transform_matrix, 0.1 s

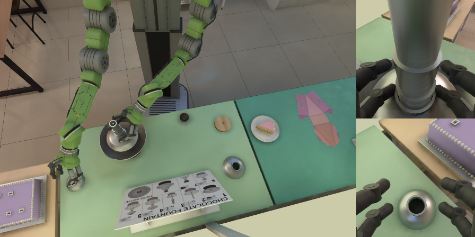R 723 -378 893, 64 -31 -71, -44 -90 0, 63, tips 19 -40 146, 18 39 146, -18 39 147, -18 -39 147. L 531 -152 957, 60 -63 -49, -72 -69 0, 61, tips 19 39 147, 18 -38 147, -18 -32 146, -18 32 146. Base. Camera 829 100 1820, -40 2 -92, -1 100 3
right matrix: 0.635 -0.440 0.635 0.723 -0.315 -0.898 -0.308 -0.378 0.706 -0.005 -0.708 0.893; gripper: 0.063; thumb: 0.019 -0.040 0.146; index: 0.018 0.039 0.146; middle: -0.018 0.039 0.147; ring: -0.018 -0.039 0.147
left matrix: 0.340 -0.720 0.604 0.531 -0.351 -0.693 -0.629 -0.152 0.873 0.002 -0.489 0.957; gripper: 0.061; thumb: 0.019 0.039 0.147; index: 0.018 -0.038 0.147; middle: -0.018 -0.032 0.146; ring: -0.018 0.032 0.146
base: 0.000 0.000 0.000

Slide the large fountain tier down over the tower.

right matrix: 0.635 -0.440 0.635 0.722 -0.314 -0.898 -0.308 -0.378 0.706 -0.004 -0.708 0.893; thumb: 0.019 -0.039 0.146; middle: -0.018 0.038 0.147
left matrix: 0.341 -0.720 0.604 0.526 -0.352 -0.694 -0.629 -0.147 0.872 0.002 -0.490 0.958; gripper: 0.066; thumb: 0.019 0.043 0.147; index: 0.018 -0.042 0.147; middle: -0.018 -0.014 0.140; ring: -0.018 0.014 0.141
